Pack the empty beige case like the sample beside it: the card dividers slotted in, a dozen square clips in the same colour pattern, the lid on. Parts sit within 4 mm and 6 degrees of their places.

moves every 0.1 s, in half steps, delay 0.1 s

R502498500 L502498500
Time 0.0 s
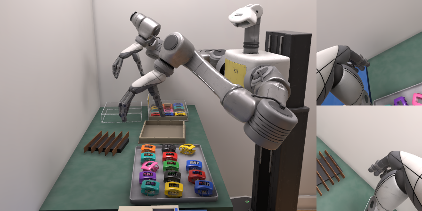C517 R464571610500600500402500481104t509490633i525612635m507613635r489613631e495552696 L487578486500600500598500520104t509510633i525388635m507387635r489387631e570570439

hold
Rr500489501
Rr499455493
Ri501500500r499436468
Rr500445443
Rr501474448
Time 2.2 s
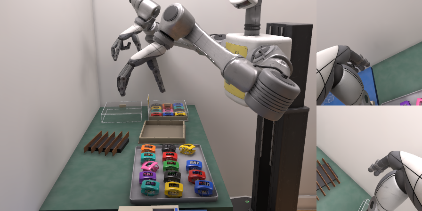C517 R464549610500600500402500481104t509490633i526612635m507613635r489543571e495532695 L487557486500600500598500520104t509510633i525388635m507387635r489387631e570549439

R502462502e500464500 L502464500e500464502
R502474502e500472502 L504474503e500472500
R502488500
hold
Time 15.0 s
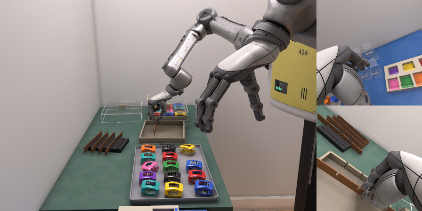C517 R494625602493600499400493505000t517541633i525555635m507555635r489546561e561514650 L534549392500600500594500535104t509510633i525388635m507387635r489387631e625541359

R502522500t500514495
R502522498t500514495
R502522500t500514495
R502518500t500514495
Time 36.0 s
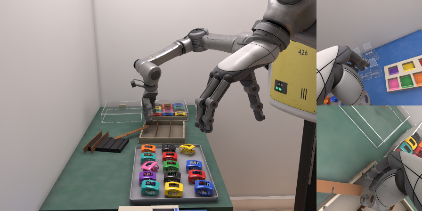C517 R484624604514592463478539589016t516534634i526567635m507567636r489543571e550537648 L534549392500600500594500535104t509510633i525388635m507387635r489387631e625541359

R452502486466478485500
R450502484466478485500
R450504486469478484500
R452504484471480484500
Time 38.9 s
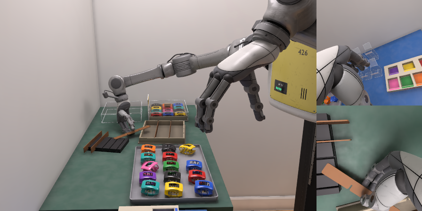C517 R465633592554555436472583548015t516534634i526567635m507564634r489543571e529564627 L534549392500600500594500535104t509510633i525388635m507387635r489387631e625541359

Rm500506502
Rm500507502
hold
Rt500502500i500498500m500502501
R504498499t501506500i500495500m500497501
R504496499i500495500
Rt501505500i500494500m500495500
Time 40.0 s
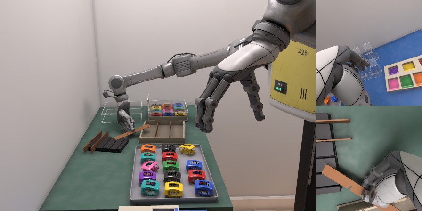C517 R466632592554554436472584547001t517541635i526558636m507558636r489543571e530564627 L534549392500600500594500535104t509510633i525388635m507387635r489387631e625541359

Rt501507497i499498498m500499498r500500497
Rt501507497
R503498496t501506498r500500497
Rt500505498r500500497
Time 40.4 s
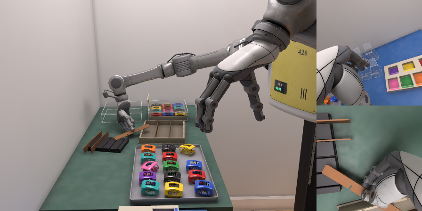C517 R466632591554554436472584547000t517542634i526558635m507558635r489543568e530564627 L534549392500600500594500535104t509510633i525388635m507387635r489387631e625541359

hold
Rt500505498r500501497
hold
R502496500t501509497i499496498m500497498r500501498
R502494500t501515495i498493498m499494497r500501498
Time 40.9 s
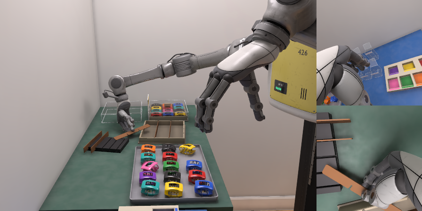C517 R466632591554554436472584547000t517542634i526558635m507558635r489544565e530564627 L534549392500600500594500535104t509510633i525388635m507387635r489387631e625541359

R502488500t501516494i498492497r500501498
R502480498t501516494m499494497r500501498
R502476498t501515494r500501498
R504474501t501515494r500501498
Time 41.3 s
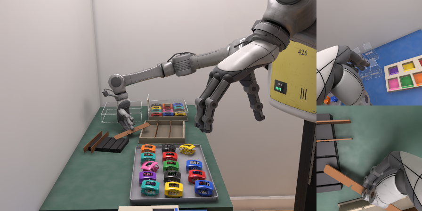C517 R465630591554554436472584547000t517544634i526557635m506557634r489546562e530563627 L534549392500600500594500535104t509510633i525388635m507387635r489387631e625541359

R504472501t501515494
R502474500t501515494
R502480498t501515494
R502488498t500515494
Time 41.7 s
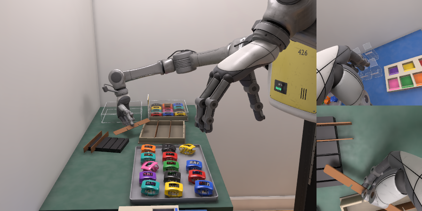C517 R466625591554555436472583547000t517544634i526557635m506557634r489546561e530560629 L534549392500600500594500535104t509510633i525388635m507387635r489387631e625541359

R502494500t500515494
R502496500t500515494
Rt500515494
Rt500515494
Rt500515494
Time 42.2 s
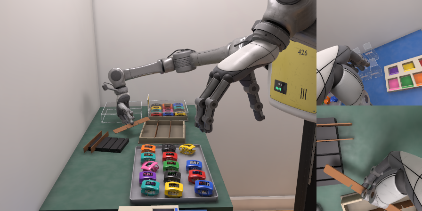C517 R465624591554554436472584547000t517544634i526557635m506557634r489546561e530559629 L534549392500600500594500535104t509510633i525388635m507387635r489387631e625541359

R504498501t500515494
R508498502504502503500t500515494
R515496505509506506500t500515494
R528494512516512513500t500515494m500495498
R540492516523516519500t500515494
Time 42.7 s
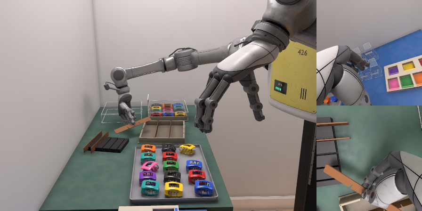C517 R467624592550559437471580552000t517544634i526557635m506557634r489546561e532558632 L534549392500600500594500535104t509510633i525388635m507387635r489387631e625541359

R551492520528520522500t499515494
R555492519534522525500t499515494
R557492519536524523500t499515494
R555492519537524519500t499515494
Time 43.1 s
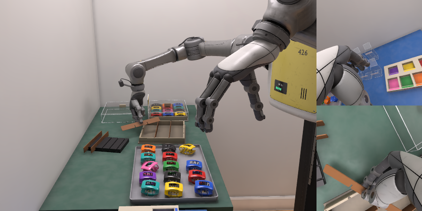C517 R477624597528580447468560574000t517544634i526557635m507558635r489546561e544546644 L534549392500600500594500535104t509510633i525388635m507387635r489387631e625541359

R556494517537524518500t499515494
R556496517540526516500t499515494
R555496519540526514500t499515494
R553496519542526512500t499515494
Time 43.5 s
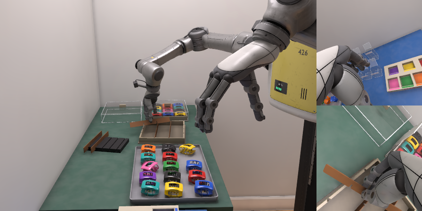C517 R488624602508595469478532592000t517544634i526557635m507558635r489546561e550535648 L534549392500600500594500535104t509510633i525388635m507387635r489387631e625541359

R553496519543526508500t499515494
R550498516542526506500t499515494
R548500514542526504500t499515494
R538498512536524503500t499515494
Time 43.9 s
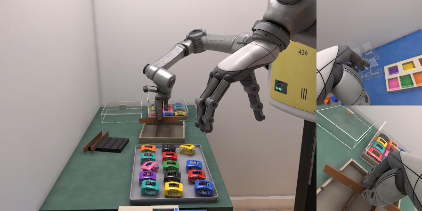C517 R499623607497600499495500600000t517544634i526557635m507558635r489546561e547537646 L534549392500600500594500535104t509510633i525388635m507387635r489387631e625541359

R529500508526518501500t499515494
R520500504516510499500t498515494e477516481
R510502502508504500500t498515494e482502486
R504502501t498515494e488498489
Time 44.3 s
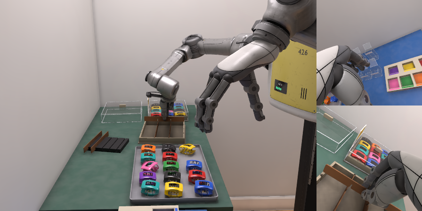C517 R504623610496599517506484598000t517544634i526557635m507558635r489546561e543543643 L534549392500600500594500535104t509510633i525388635m507387635r489387631e625541359

R502502500t498515494e491498492
R502502500500500498500t498515494e493500495
Rt498515494e494500497
Rt498515494
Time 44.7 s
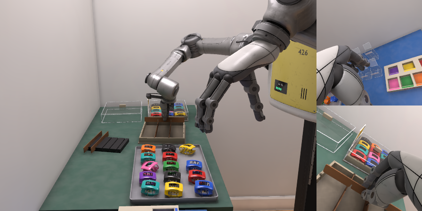C517 R505624610497598517506483598000t517544634i526557635m507558635r489546561e541542642 L534549392500600500594500535104t509510633i525388635m507387635r489387631e625541359

Rt498515494
Rt498515494
Rt498515494
Rt498514495
R500502500t498514495
R500504500500502500500t498515495
R498510500t498515494
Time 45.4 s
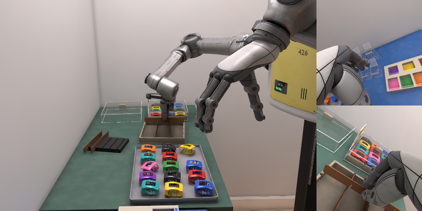C517 R504625610497598517507483598000t517544634i526557635m507557635r489546561e541542642 L534549392500600500594500535104t509510633i525388635m507387635r489387631e625541359

R498516502t498515494
R500522502t497515494
R502524500t497515494
R502522498t497515494
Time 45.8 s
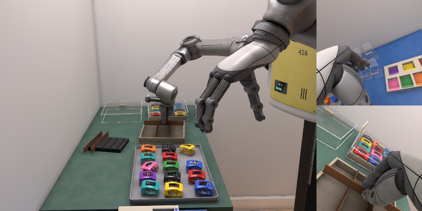C517 R504629610497598517507483598000t517544634i526557635m507557635r489546561e540545641 L534549392500600500594500535104t509510633i525388635m507387635r489387631e625541359

R502520500500500500500t497515494
R502516500t497515494
R502510498t497515494
R502504498t497515494
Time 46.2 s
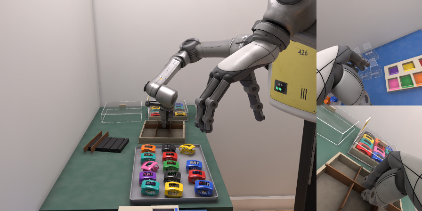C517 R504633610498598517507483598000t517544634i526557635m507557635r489546561e540548640 L534549392500600500594500535104t509510633i525388635m507387635r489387631e625541359

R502500500t497515494
Rt497514494
Rt497514494
Rt497514494
Rt498507498i499496499m500498499
Rt500500501i500501500m500500501
Rt500499500m500501500
Ri500501500
Rt500499499i500501500m500501499
Ri500501500m500501500
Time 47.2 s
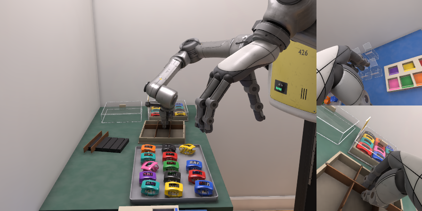C517 R504634610497598517507483598000t517542634i526559635m507559635r489546561e540548640 L534549392500600500594500535104t509510633i525388635m507387635r489387631e625541359

Rt500497500i500503500m500504500
Rm500503500
Ri500503500r500499503
Rt500498500i500502500m500501500r500499505
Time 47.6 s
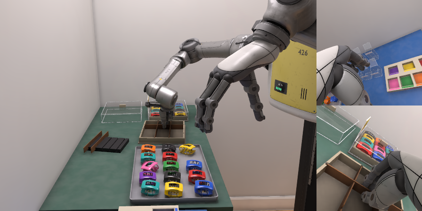C517 R504634610497598517507483598005t517540634i526561635m507562635r489546561e540548640 L534549392500600500594500535104t509510633i525388635m507387635r489387631e625541359

Rr500499506
R502494500i500501500m500501500r500499506
R502486500t500499501m500501501r500499505
R502476500r500498504
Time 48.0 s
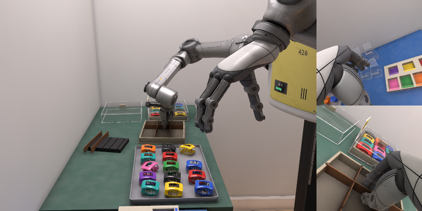C517 R504634610497598517507483598009t517538634i526563635m507563635r489545567e540548640 L534549392500600500594500535104t509510633i525388635m507387635r489387631e625541359

R502466498t500498500i500502500m500502500
R502460498t500499500
R493464496500496500500t500499500r500500501
R480476488498488498500
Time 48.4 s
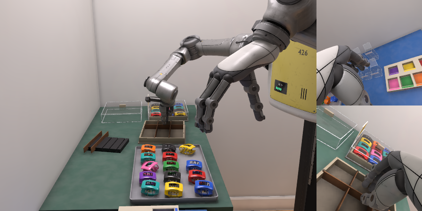C517 R504627610497598517507483598012t516537634i526565635m507565635r489543571e540544641 L534549392500600500594500535104t509510633i525388635m507387635r489387631e625541359

R458488473498474498500
R431494458498458500500
R411498446496446499500
R398498439496440499500
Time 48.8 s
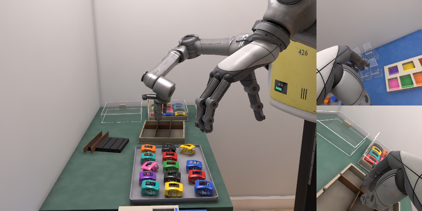C517 R494624604496599515488484598013t516536634i526565635m507565635r489543571e537543639 L534549392500600500594500535104t509510633i525388635m507387635r489387631e625541359

R392498436496436499500
R393498434496434499500
R393498434496434499500
R390498436496434499500
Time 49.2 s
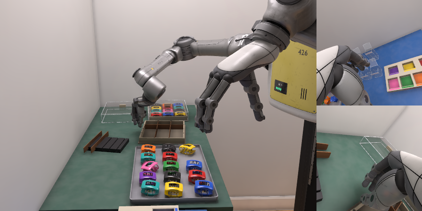C517 R471624590493599510445488582013t516536634i526565635m507565635r489543571e531545633 L534549392500600500594500535104t509510633i525388635m507387635r489387631e625541359

R392498436496434499500
R392498436498434500500
R403500442498440500500
R419500454498450500500
